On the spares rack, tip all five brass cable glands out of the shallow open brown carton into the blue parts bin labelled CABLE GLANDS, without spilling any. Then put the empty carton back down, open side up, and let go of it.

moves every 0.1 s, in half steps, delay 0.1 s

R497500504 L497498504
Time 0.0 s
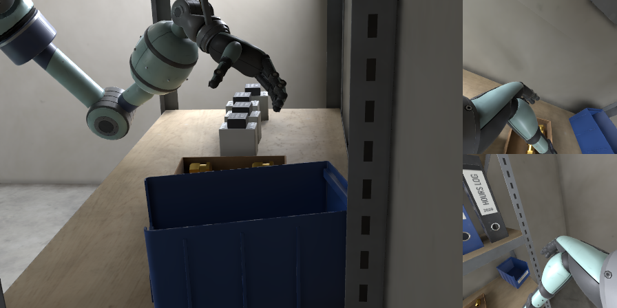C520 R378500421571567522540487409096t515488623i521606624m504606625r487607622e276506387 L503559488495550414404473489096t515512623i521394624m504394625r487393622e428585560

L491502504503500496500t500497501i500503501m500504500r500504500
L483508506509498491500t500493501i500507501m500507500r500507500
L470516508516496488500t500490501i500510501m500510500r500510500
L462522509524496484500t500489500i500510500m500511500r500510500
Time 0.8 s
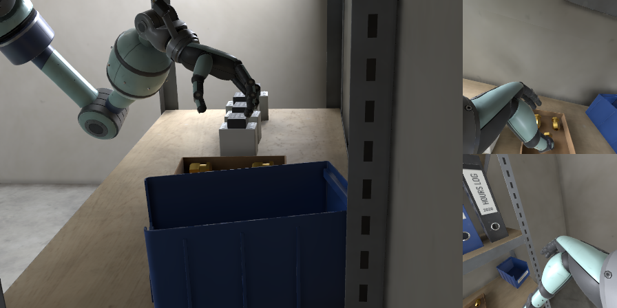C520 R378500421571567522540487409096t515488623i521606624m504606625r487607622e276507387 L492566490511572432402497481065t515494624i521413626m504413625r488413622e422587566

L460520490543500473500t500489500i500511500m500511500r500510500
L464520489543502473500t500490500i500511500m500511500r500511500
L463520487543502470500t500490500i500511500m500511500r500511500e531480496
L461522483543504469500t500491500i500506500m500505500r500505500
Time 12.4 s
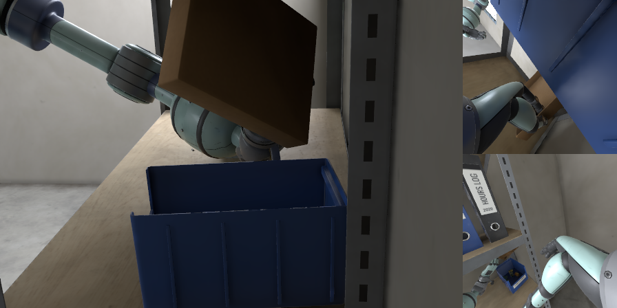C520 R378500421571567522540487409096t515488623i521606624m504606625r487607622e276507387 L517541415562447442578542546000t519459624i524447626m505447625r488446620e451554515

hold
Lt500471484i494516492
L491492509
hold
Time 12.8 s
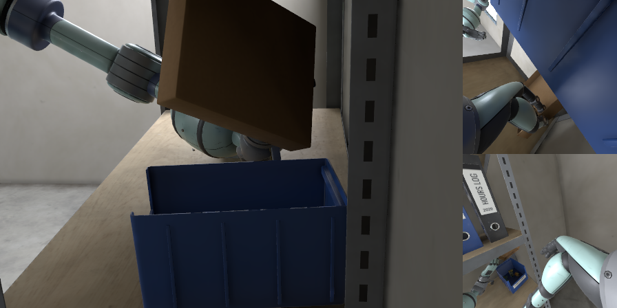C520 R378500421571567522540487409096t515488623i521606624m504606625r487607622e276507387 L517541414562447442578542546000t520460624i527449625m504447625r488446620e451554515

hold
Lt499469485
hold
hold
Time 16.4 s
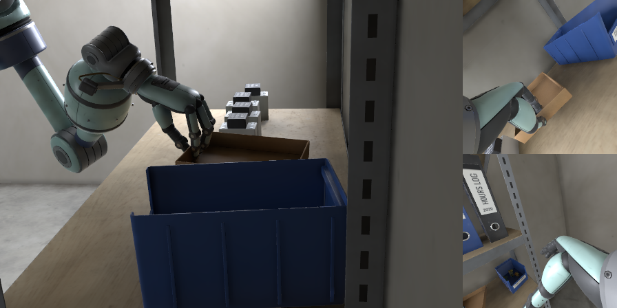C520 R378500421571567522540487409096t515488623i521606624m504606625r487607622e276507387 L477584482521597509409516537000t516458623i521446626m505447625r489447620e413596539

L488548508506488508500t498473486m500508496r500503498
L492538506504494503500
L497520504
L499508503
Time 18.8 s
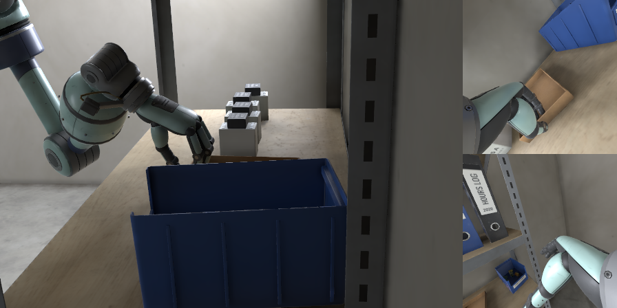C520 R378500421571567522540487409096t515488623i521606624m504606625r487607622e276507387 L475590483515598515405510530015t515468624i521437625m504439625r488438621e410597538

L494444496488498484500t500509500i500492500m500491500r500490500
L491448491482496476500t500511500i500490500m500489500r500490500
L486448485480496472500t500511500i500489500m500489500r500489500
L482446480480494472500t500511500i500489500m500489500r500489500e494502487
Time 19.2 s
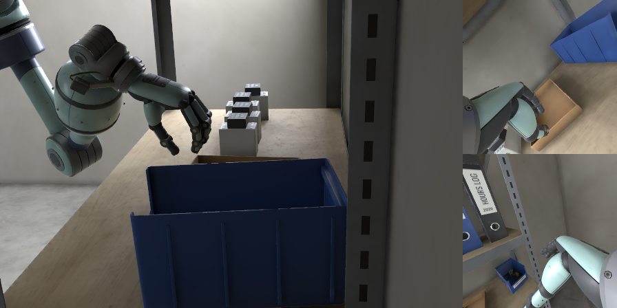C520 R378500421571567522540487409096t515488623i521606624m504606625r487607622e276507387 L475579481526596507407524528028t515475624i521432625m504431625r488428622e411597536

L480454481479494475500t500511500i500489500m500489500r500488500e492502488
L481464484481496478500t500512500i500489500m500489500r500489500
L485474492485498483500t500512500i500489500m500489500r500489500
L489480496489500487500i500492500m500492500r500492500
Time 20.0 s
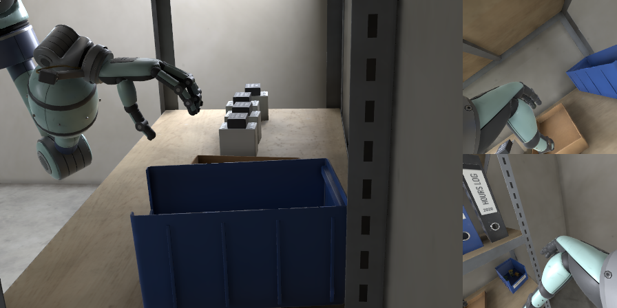C520 R378500421571567522540487409096t515488623i521606624m504606625r487607622e276507387 L471567475549587490415550517072t515497624i521410625m504410625r487407622e406598537

hold
hold
hold
hold
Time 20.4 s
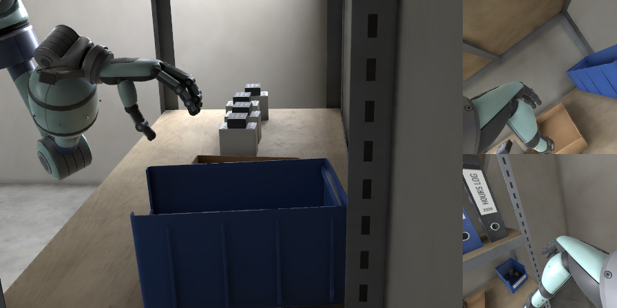C520 R378500421571567522540487409096t515488623i521606624m504606625r487607622e276507387 L471567475549587490415550517072t515497624i521410625m504410625r487408622e406598537

hold
hold
hold
hold
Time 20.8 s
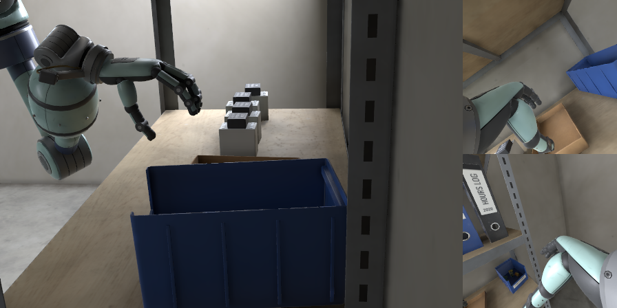C520 R378500421571567522540487409096t515488623i521606624m504606625r487607622e276507387 L471567475549587490415550517072t515497624i521410625m504410625r487408622e406598537

done
